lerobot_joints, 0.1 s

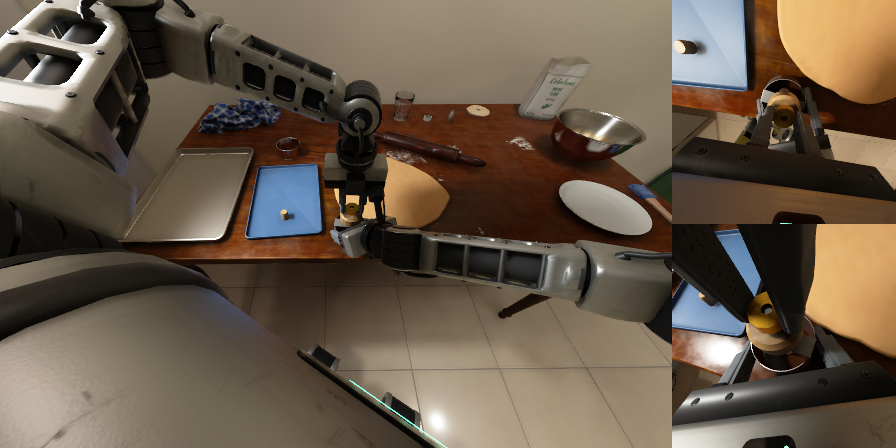R joints 74 5 -110 96 -157 42 -110, 406 173 787, 42 62 -66, 83 -56 0, 77. L joints 106 43 -117 111 -85 71 -87, 409 176 860, 0 0 -100, 48 -88 0, 28. Torso joints 355. Head 30 52. Camera 104 38 1221, 54 31 -78, 51 -86 0
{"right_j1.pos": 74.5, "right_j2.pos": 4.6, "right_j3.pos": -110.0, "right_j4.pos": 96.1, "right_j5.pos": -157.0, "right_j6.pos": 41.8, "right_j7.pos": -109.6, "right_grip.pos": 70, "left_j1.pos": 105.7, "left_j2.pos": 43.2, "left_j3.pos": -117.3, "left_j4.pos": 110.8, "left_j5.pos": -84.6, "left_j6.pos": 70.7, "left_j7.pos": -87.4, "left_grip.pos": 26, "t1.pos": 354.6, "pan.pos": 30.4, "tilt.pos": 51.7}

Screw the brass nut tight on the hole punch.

{"right_j1.pos": 74.4, "right_j2.pos": 4.4, "right_j3.pos": -110.1, "right_j4.pos": 96.0, "right_j5.pos": -156.9, "right_j6.pos": 41.6, "right_j7.pos": -109.8, "right_grip.pos": 61, "left_j1.pos": 104.6, "left_j2.pos": 42.9, "left_j3.pos": -118.5, "left_j4.pos": 110.3, "left_j5.pos": -85.8, "left_j6.pos": 69.1, "left_j7.pos": -96.4, "left_grip.pos": 0, "t1.pos": 355.1, "pan.pos": 30.3, "tilt.pos": 51.7}
